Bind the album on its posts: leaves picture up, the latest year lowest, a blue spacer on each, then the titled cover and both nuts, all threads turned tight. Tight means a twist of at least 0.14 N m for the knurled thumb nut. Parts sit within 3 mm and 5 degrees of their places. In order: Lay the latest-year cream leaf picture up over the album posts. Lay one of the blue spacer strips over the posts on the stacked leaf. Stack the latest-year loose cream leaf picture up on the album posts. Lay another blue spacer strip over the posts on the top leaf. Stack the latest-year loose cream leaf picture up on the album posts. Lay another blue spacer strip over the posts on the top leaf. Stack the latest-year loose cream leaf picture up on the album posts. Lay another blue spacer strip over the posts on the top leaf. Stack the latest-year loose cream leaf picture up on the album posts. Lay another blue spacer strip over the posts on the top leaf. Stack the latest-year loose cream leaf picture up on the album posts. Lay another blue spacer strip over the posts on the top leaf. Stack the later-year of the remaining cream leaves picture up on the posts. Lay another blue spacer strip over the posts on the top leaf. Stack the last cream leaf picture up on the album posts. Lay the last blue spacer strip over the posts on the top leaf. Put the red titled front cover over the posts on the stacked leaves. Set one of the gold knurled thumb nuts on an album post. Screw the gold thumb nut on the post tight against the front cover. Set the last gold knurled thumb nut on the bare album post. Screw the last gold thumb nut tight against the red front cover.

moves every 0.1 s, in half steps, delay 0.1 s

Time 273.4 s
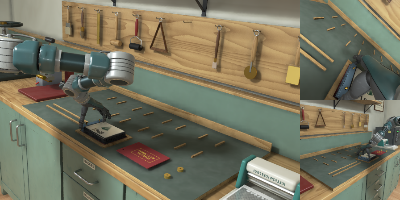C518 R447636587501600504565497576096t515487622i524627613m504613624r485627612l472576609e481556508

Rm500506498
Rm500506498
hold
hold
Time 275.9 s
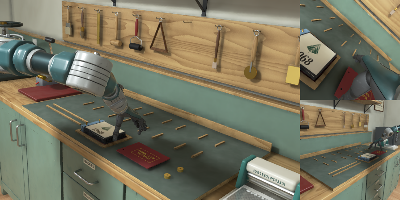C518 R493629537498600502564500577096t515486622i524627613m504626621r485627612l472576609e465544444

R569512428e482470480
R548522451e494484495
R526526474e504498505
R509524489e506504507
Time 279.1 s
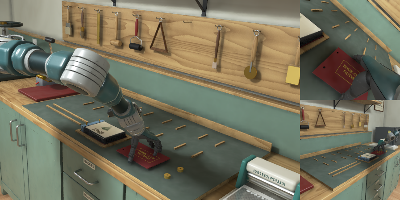C518 R505642526497600502565501576096t515487623i524627613m504633618r485627612l472576609e465545444

hold
R498502501
hold
R498502501
hold
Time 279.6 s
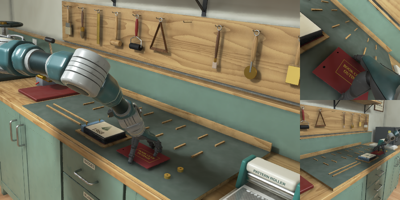C518 R505642526497600502565501576096t515487623i524627613m504633618r485627612l472576609e466545444

hold
Rm500494503l500501500
Rt500501500m499494503
Rm499494503
Rm500494503
Rt500502501m500494503
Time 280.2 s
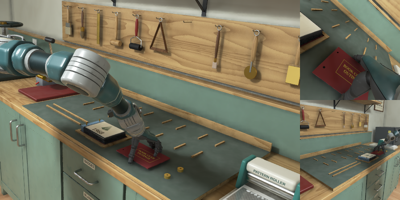C518 R505642526497600502565501576096t515488623i524627613m504627621r485627612l472577609e466545444

Rm500494503
Rm500494502
Rt500501500m500494502
Rt500499500
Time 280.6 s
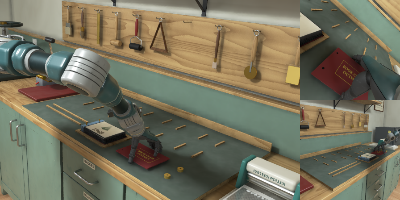C518 R505642526497600502565501576096t515488623i524627613m504622623r485627612l472577609e466545444

hold
Rt500502501
Rt500505502
R496502499t500506502
R496506499
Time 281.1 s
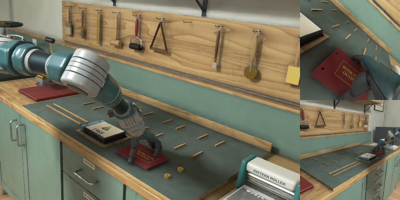C518 R505642526497600502565500576096t515487623i524627613m504621623r485627612l472577609e466545444

R496512501t499504501
Rt499502500
R498508501t499500500m501497501l501499500
R498500501t499501500
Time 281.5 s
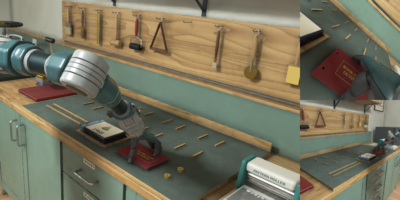C518 R505643526498600502565500576096t515487623i524627613m503622623r485627612l472577609e466546444

R498488499t500503501
R498476501t500504501
R496462501t501506502
R491454507t502506502
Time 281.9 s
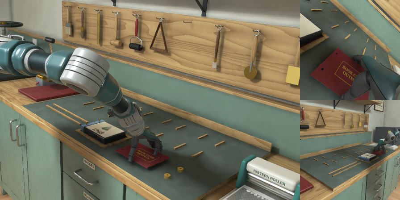C518 R505640526497600502565501576096t515488623i524627613m504621623r485627612l473576609e465543443

R488448510
R487456512
R487468512
R490484509e496506495
